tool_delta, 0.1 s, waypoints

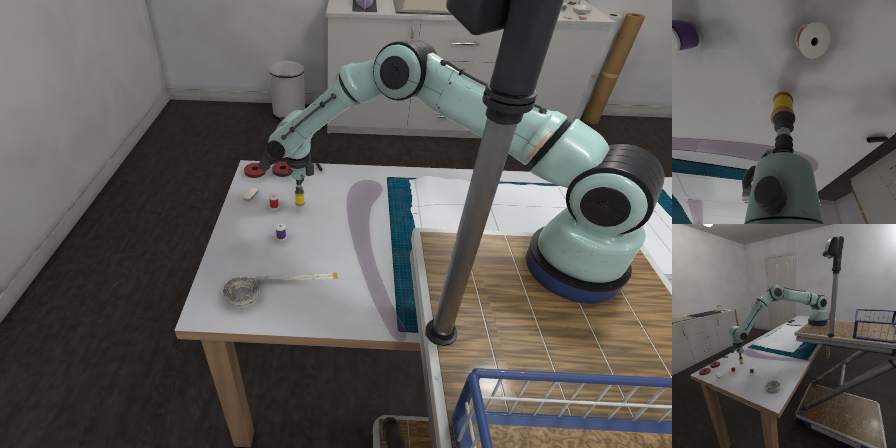R -91 752 1012, 0 100 1, -49 0 87, 0. Camera 818, 1 65 76, 100 -2 0

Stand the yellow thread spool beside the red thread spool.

R495502516501500500500
